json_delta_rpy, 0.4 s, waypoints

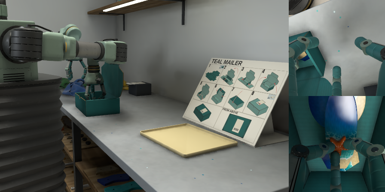R 474 86 41, 0 0 -100, -67 74 0, 15, tips 0 -12 143, 18 11 146, -12 3 142. L 484 298 149, 0 0 -100, 6 100 0, 71, tips 0 44 147, 38 -22 147, -37 -22 147. Base. Camera -320 -1166 330, 66 73 -18, 74 -67 0

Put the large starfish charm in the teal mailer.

{"right": {"position": {"x": -0.1, "y": -0.5, "z": -4.5}, "rotation": {"roll": -0.1, "pitch": 0.2, "yaw": 0.0}, "grip": 0.17, "thumb": {"thumb_x": 0.0, "thumb_y": -6.3, "thumb_z": 0.3}, "index": {"index_x": 5.4, "index_y": 2.2, "index_z": 0.1}, "middle": {"middle_x": -4.5, "middle_y": 2.7, "middle_z": 0.7}}, "left": {"position": {"x": 0.3, "y": 0.1, "z": -0.2}, "rotation": {"roll": 0.1, "pitch": 0.0, "yaw": 0.0}, "thumb": {"thumb_x": 0.0, "thumb_y": 0.1, "thumb_z": 0.0}, "index": {"index_x": 0.8, "index_y": -0.5, "index_z": 0.0}, "middle": {"middle_x": -0.2, "middle_y": -0.3, "middle_z": 0.0}}, "base": {"forward": 0.0, "left": 0.1, "turn_left": 0.0}}
